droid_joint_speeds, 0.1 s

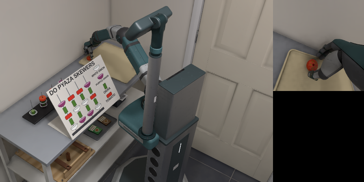R joints 10 54 70 19 0, 775 -108 38, 0 0 -100, 99 -17 0, 51, tips 15 13 125, 21 79 125, 4 79 125. Torso joints 567. Base. Camera -736 985 1345, 52 -55 -66, -70 -72 5

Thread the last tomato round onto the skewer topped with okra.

[0.00, 0.06, 0.00, -0.06, 0.00, 0.54, 0.000, 0.000, 0.000, 0.000, 0.000, 0.000, 0.000, 0.000, 0.000, 0.000, 0.000, 0.000, 0.00]
